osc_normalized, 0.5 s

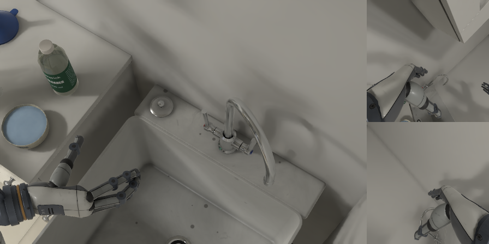R 366 -431 886, 97 -1 -26, 0 -100 4, 96, tips 15 -12 123, 21 106 124, 4 106 125, -13 107 122, -28 104 102. L 468 69 780, -19 -96 -21, -98 21 -7, 96, tips 15 12 123, 21 -106 124, 4 -106 125, -13 -107 122, -28 -104 102. Camera 190 -757 1777, 31 26 -91, 56 -83 -5

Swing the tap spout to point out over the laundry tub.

[0.000, 0.000, -0.113, 0.000, 0.000, 0.000, -1.00, 0.000, 0.000, 0.000, 0.000, 0.000, 0.000, 0.000, 0.000, 0.000, 0.000, 0.000, 0.000, 0.000, 0.000, 0.000, 0.001, 0.001, -0.114, 0.000, 0.000, 0.000, -1.00, 0.000, 0.000, 0.000, 0.000, 0.000, 0.000, 0.000, 0.000, 0.000, 0.000, 0.000, 0.000, 0.000, 0.000, 0.000]
